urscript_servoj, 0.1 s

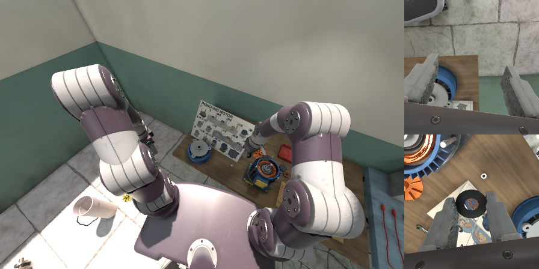R joints -9 17 38 99 2 26 -35, 406 -133 239, 0 1 -100, -66 75 1, 37. L joints 42 6 25 122 1 26 -71, 269 378 297, 0 0 -100, 47 88 0, 80. Torso joints 849. Base. Camera 11 21 914, 55 16 -82, 27 -96 0
servoj([-0.1497, 0.2882, 0.6615, 1.7239, 0.0288, 0.4602, -0.6030]) # right
rq_move(154) # right
servoj([0.7407, 0.1048, 0.4409, 2.1331, 0.0110, 0.4593, -1.2415]) # left
rq_move(38) # left
set_torso([0.849])
set_base([0.000, 0.000, 0.0000])

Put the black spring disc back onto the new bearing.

servoj([0.0229, 0.2231, 0.6559, 1.7801, 0.0026, 0.4815, -0.7517]) # right
rq_move(178) # right
servoj([0.7397, 0.1037, 0.4411, 2.1341, 0.0084, 0.4579, -1.2382]) # left
set_base([0.000, 0.000, -0.0002])
